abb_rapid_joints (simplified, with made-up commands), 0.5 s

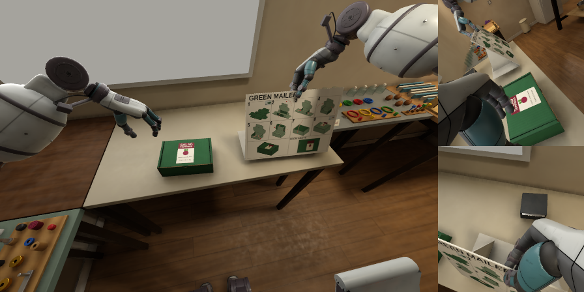R joints 111 68 -85 85 110 -89 32, 664 -428 294, -57 43 -70, 78 3 -62, 0, tips 21 51 152, 29 69 153, 6 70 154. L joints 73 53 -45 107 99 -83 -44, 629 206 211, 0 0 -100, -3 100 0, 60, tips 21 -18 153, 30 -98 155, 6 -98 155. Torso joints 503. Base. Head -10 50. Camera 176 -13 618, 63 -11 -77, -17 -98 0
T_ROB_R: MoveAbsJ [110.6,67.7,-84.7,84.9,109.5,-88.9,32.4], v10, fine, tool0;
T_ROB_R: g_MoveTo 0.0;
T_ROB_R: Set_thumb [21.4,50.6,152.3];
T_ROB_R: Set_index [29.2,68.8,153.3];
T_ROB_R: Set_middle [6.1,69.6,154.0];
T_ROB_L: MoveAbsJ [73.3,53.1,-44.8,106.7,99.0,-82.6,-43.5], v10, fine, tool0;
T_ROB_L: g_MoveTo 59.7;
T_ROB_L: Set_thumb [21.3,-17.9,153.2];
T_ROB_L: Set_index [29.8,-97.9,154.6];
T_ROB_L: Set_middle [5.6,-98.1,154.8];
Set_torso [503.2];
Set_base [0.0,0.0,0.0];
Set_head [-10.0,50.1];

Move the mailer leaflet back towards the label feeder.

T_ROB_R: MoveAbsJ [108.9,66.8,-86.4,84.3,109.6,-86.9,30.4], v60, fine, tool0;
T_ROB_R: Set_thumb [23.8,69.7,144.4];
T_ROB_R: Set_index [29.0,57.4,148.8];
T_ROB_R: Set_middle [6.6,62.5,150.7];
T_ROB_L: MoveAbsJ [73.0,53.1,-44.9,106.6,99.0,-82.4,-43.7], v10, fine, tool0;
T_ROB_L: g_MoveTo 60.1;
T_ROB_L: Set_thumb [21.4,-18.1,153.2];
T_ROB_L: Set_index [29.8,-98.1,154.6];
T_ROB_L: Set_middle [5.6,-98.1,154.9];
Set_torso [504.4];
Set_base [0.2,0.0,0.0];
